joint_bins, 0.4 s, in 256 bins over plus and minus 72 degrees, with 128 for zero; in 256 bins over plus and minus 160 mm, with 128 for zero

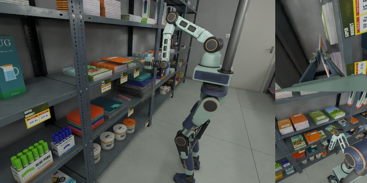R joints 9 59 18 129 -5 -97 74, 624 80 1020, 100 10 2, 2 0 -100, 7. Torso joints 421. Base. Camera -66 1200 1263, 45 -81 -38, -86 -51 5

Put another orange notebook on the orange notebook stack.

121 135 131 121 130 128 124 44 128 128 128 128
